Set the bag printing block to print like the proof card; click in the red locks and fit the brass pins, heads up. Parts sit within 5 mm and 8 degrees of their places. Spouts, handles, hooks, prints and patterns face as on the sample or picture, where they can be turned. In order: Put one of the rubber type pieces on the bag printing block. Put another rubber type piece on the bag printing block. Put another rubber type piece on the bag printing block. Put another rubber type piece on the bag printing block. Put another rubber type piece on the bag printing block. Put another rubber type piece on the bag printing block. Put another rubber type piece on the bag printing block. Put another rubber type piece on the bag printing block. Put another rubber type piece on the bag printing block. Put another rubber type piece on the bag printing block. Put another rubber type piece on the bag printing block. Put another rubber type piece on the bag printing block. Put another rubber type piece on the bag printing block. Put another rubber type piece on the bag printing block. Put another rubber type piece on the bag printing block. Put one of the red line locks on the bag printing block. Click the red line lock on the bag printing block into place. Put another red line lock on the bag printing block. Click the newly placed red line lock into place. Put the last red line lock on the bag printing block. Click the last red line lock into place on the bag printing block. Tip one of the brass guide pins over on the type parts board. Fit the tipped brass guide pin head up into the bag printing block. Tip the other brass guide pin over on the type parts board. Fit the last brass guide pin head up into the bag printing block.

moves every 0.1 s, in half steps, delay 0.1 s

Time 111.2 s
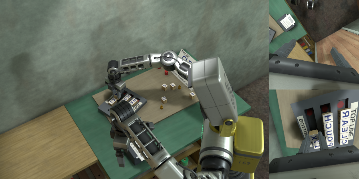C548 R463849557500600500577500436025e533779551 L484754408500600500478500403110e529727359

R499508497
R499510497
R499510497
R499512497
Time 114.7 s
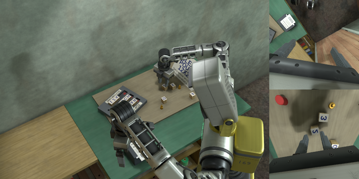C548 R530850579500600500574500433037e602786574 L484754408500600500478500403110e529727359

hold
hold
R500516500
R503530499502498501500
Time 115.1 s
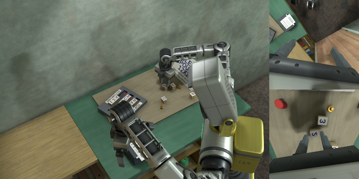C548 R530851579500600500574499433037e601786574 L484754408500600500478500403110e529727359

R503530499
R502520501
R500510500
R500504500
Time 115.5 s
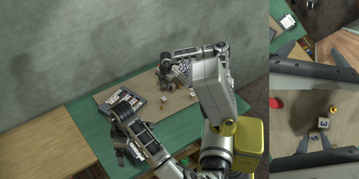C548 R531856579500600500574500433037e601786574 L484754408500600500478500403110e529727359

hold
R500500500500500500463
hold
hold
hold
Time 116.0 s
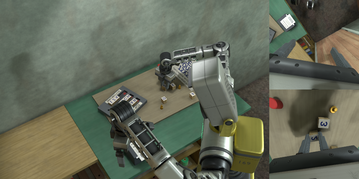C548 R531856579500600500574500433025e601786574 L484754408500600500478500403110e529727359

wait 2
R498486499500488500500
R493470497500472500500
R479456494498448499500
R463450490498428499500
